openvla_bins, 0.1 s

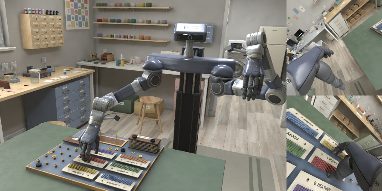R -236 275 1135, -3 96 29, -36 27 -89, 61, tips 15 10 125, 24 86 125, 6 87 125, -10 40 65, -21 39 59. L 423 -10 1016, -3 96 29, 36 -26 90, 96, tips 15 12 123, 21 -106 124, 4 -106 125, -13 -107 122, -28 -104 102. Base. Camera 1482, 3 -96 -29

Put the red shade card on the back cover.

128 128 128 128 128 128 177 128 128 128 128 128 128 128 128 128 128 128 128 128 128 128 128 128 128 128 128 128 255 128 128 128 128 128 128 128 128 128 128 128 128 128 128 128 128 128 128
